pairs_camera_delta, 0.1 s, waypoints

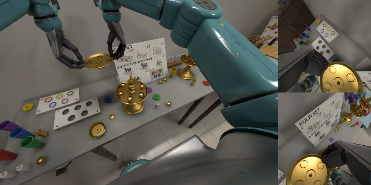R -138 -180 444, -56 71 42, 71 14 69, 0, tips 17 54 119, 24 65 125, 6 64 124. L -245 -140 410, 55 30 78, 70 -67 -24, 0, tips 17 -56 118, 24 -64 125, 7 -65 124. Base. Head -24 50. Camera 530, 0 -65 -76

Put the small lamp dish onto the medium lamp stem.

R: position x=-8 y=+3 z=-2 rotation rx=-0.2 ry=-0.9 rz=-0.3 thumb thumb_x=+0 thumb_y=+2 thumb_z=-1 index index_x=-1 index_y=-10 index_z=-3 middle middle_x=-1 middle_y=-9 middle_z=-3 | L: position x=+8 y=-4 z=+3 rotation rx=+0.0 ry=+0.9 rz=-0.2 thumb thumb_x=+1 thumb_y=-1 thumb_z=+0 index index_x=-1 index_y=+9 index_z=-2 middle middle_x=-1 middle_y=+7 middle_z=-2 | base forward=-5 left=+5 turn_left=-0.9 | head pan=+0.2 tilt=+0.0
